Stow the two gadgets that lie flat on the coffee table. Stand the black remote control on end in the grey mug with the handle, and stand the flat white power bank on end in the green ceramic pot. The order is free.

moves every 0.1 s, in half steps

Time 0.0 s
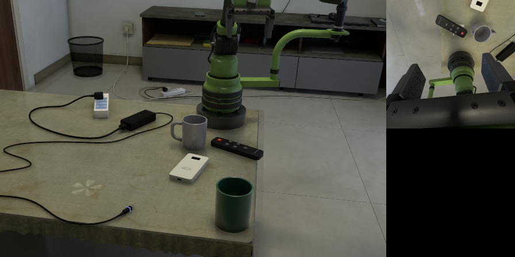C525 R540564538500600500400500492094

hold
R495508491500502500500
R485522477502506501500
R471544456503510500500
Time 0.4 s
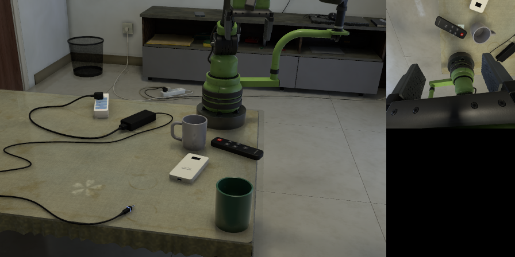C525 R539566536500600500400500494094

R458566440503514500500
R449582430503516500500
R444590426502518501500
R442594429502518501500
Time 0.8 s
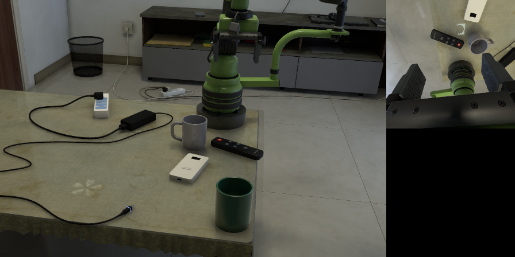C525 R532577526500600502400500501094

R442598432502518501500
R441602436502518501500
R440604441500518500500
R439606445499518502500
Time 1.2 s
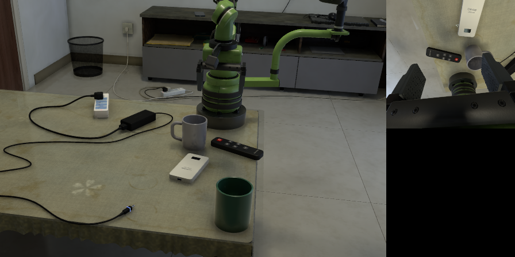C525 R521596514500600504401500513094

R441608449499518502500
R441610455497518500500
R440612459497520500500
R441614465497520500500
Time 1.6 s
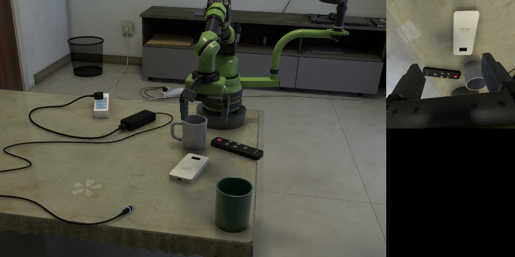C525 R511615507500600503403500524094

R441616468497520500500
R443618475496518502500
R445616479496518502500
R453602485496516502500
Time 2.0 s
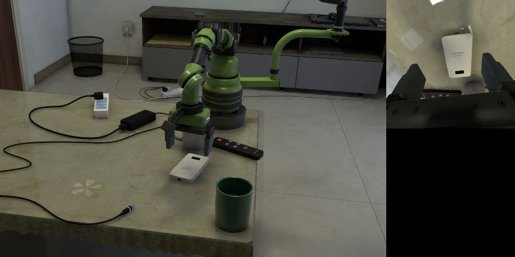C525 R503632503500600502406500533094

R462582490496512502500
R477554494497508500500
R487528497497504500500
hold
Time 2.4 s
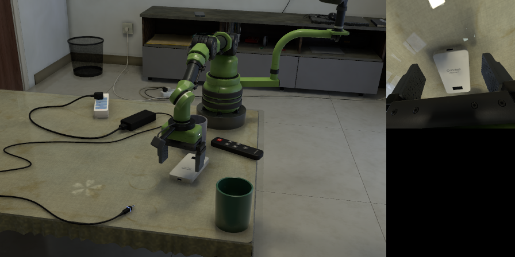C525 R498643502500600500408500538094

hold
hold
R500504500
R502522501
R502542501
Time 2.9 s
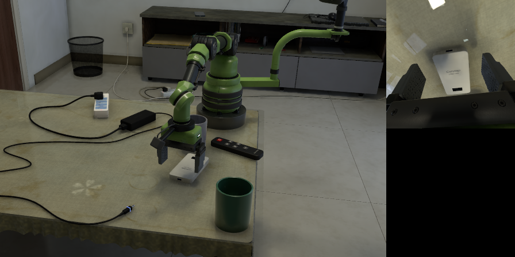C525 R497644502500600500408500538094

R502554501
R501552498
R501540498
R501526498500500500468
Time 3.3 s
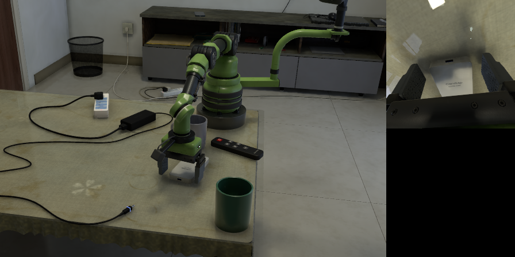C525 R498652502500600500408500538094

R500514500
R500508500
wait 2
R500506500500500500494
hold
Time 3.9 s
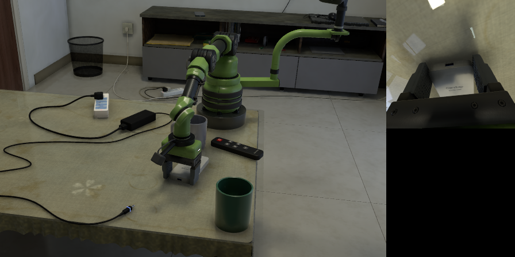C525 R498654502500600500408500538067

hold
hold
R500494500499500502500
R501484496496500502500
R500468484489498504500
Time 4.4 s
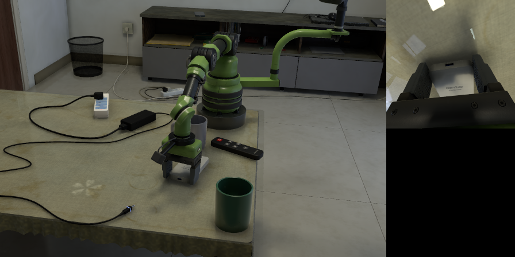C525 R498653501499600499408500538067

R501454473482498506500
R501444457474496510500
R503442446467496512500
R503440436461494512500
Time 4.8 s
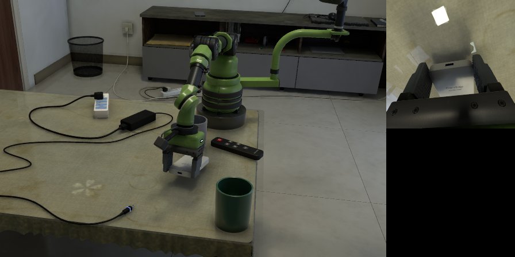C525 R498644494494598483407500536067

R504436431459494513500
R506434430457492514500
R504434431456490516500
R506440435456490516500
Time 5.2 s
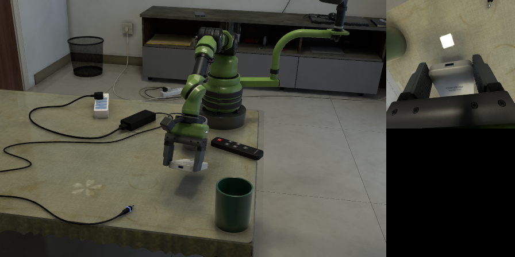C525 R498633482487590458405501532067

R507446441455490515500
R512454448456488513500
R514458455454488512500
R516456459456488510500
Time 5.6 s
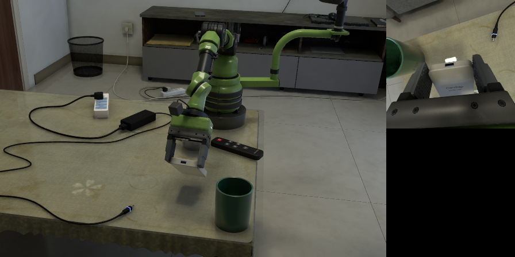C525 R500627474484577438403501526067

R519452461456486510500
R522442464457484509500
R528430466455484507500
R533414472455482505500
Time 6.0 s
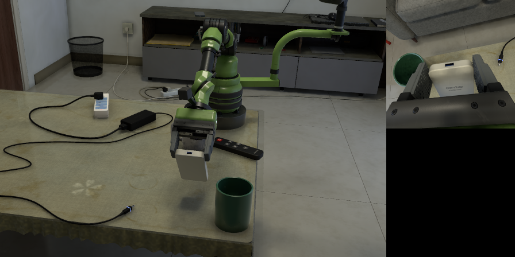C525 R504616467487555417401502517067

R535404479455480505500
R540400489456480503500
R548402495456478503500
R559416494456478503500
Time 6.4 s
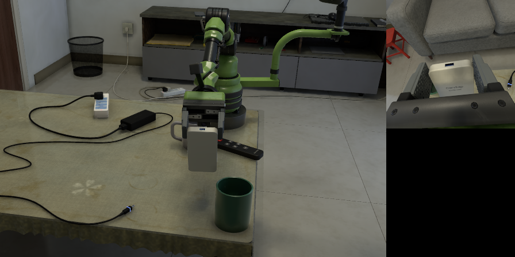C525 R511600465497532405400502504067

R569432484458478502500
R579460469458482501500
R582482456460484501500
R571498457467488502500
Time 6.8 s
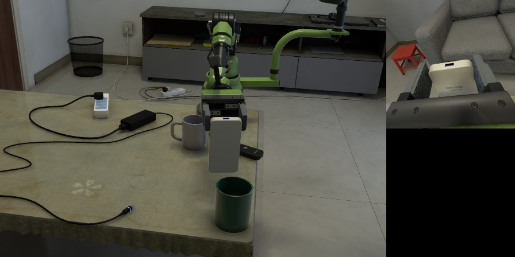C525 R524593460507508401400501493067

R553506466476492501500
R531506481
R515504491
hold
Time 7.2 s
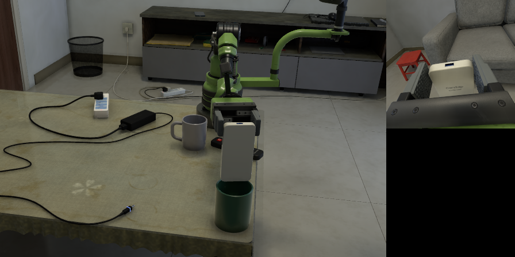C525 R529594457509501400400500491067

hold
hold
R500508497
R500520497
R500532497
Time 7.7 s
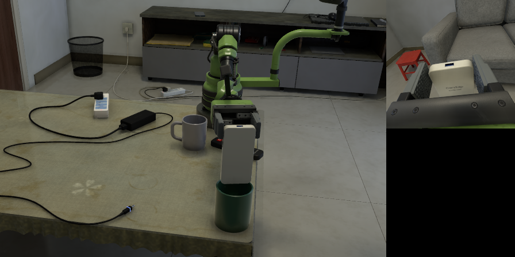C525 R529596456509501400400500491067

R500540500
R500556500
R500570500
R500582500
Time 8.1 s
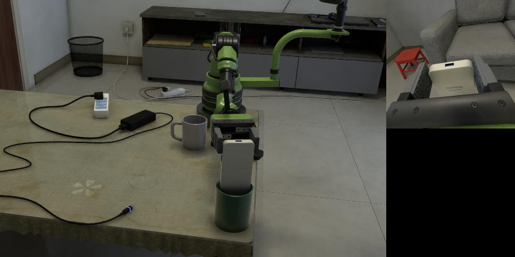C525 R529606456509500400400500491067

R500584500
R500574500
R499560502
R499542502
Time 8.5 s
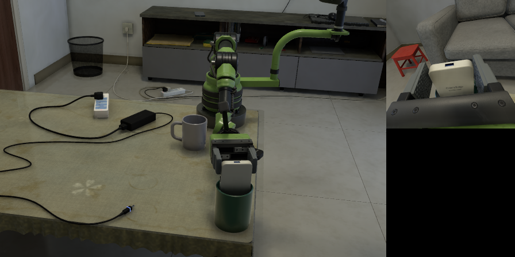C525 R529617456509500400400500491067

R500528500
R500516500
hold
hold
hold
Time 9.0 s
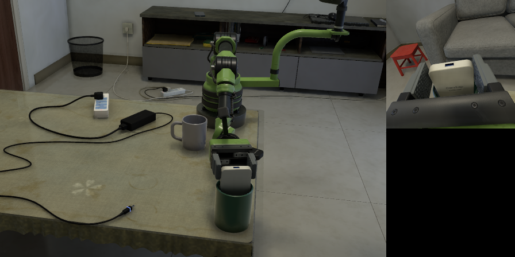C525 R529620456509500400400500491067

R500502500500500500527
hold
R500502500
hold
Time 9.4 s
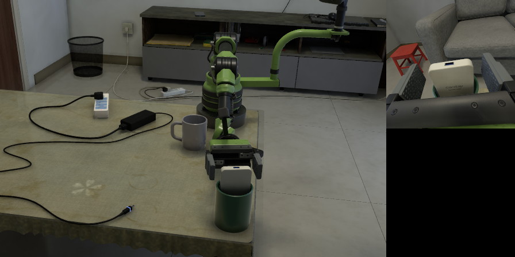C525 R529621456509500400400500491094

R499500504
R500496510
R498494519502500501500
R498494532506498505500
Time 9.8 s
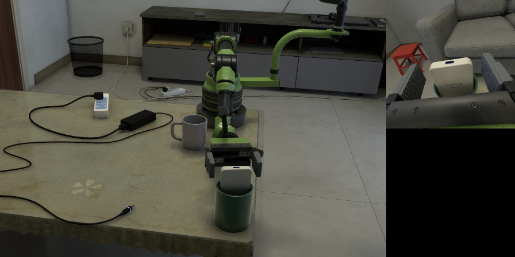C525 R529620458509500400400500491094

R497498544512496507500
R497504554517494511500
R498510566521492512500
R502516574527488517500
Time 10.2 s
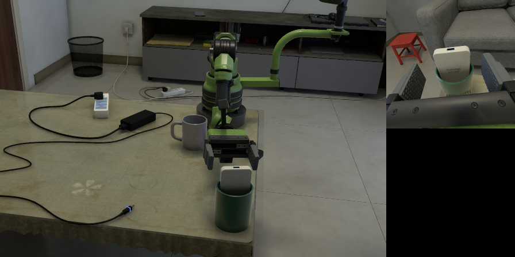C525 R528621466512509401401496488094

R502522574532486521500
R501528565535484523500
R495536550537484525500
R491540536537484528500
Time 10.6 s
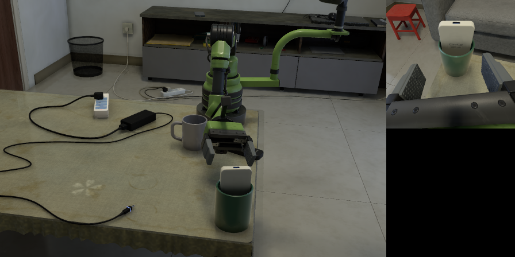C525 R528626478518533407404485476094

R490538531536484529500
R489532535534484531500
R495526547534484531482
R501522562536484529500
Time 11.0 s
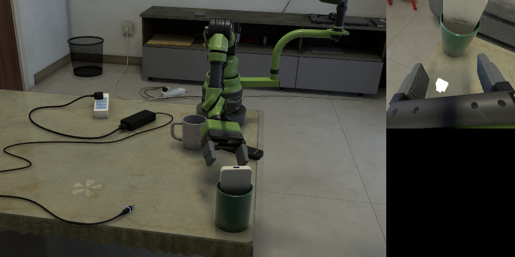C525 R527631484518554418410475464076

R510522573538484526500
R519528578539484524500
R528534577539484524500
R536538573539482524500
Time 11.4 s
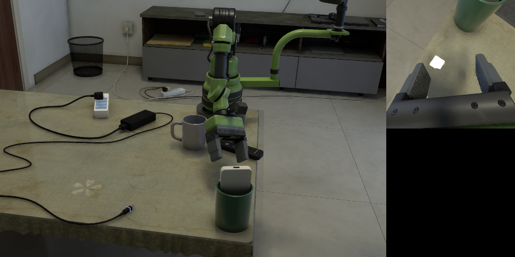C525 R530636497516573433418472450076

R542536575541482523500
R547528585540482520500
R544514601542482518500
R536502620541482516500
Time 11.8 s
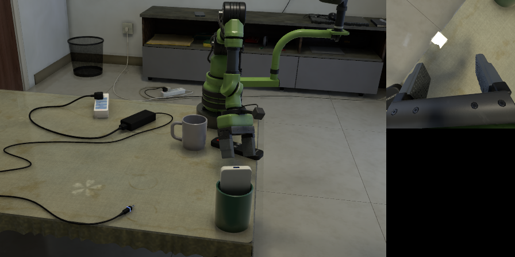C525 R538640512512588454427476436076

R521496633541480513500
R502500641540480512500
R482506643539478509500
R468514641537478505500
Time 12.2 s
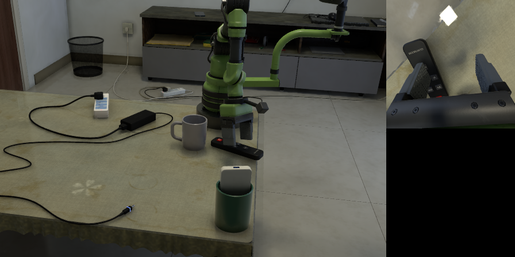C525 R537640535510597476437488423076

R465516626533480501500
R469516601526484500500
R479510570518488500500
R488506540
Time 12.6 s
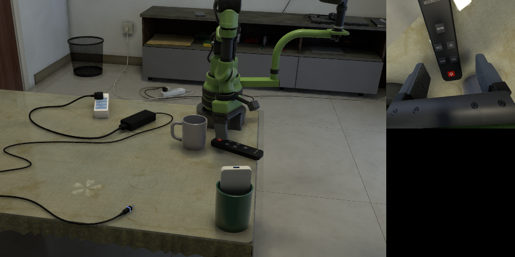C525 R533642551511599491445499417076

hold
hold
hold
hold
R500522500
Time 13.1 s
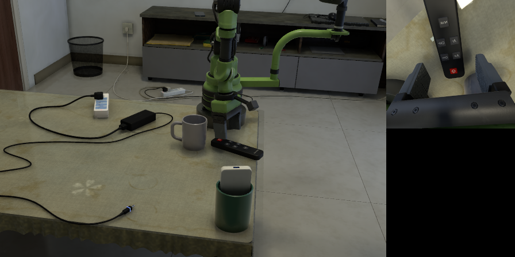C525 R532642552512599492445500416076

R498544499
R497558500
R497554500
R499540502
